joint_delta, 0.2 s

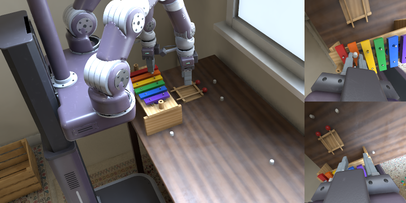R joints -33 42 21 92 0 26 47, 409 36 923, 0 0 -100, -26 -97 0, 48. L joints 7 39 19 127 2 -6 -38, 321 220 894, 0 0 -100, -49 -87 0, 18. Torso joints 788. Base. Camera -45 -948 1743, 22 73 -65, 93 -37 -10

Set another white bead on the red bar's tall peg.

R499499501501499499501500 L528475459544353510576518 B500500500
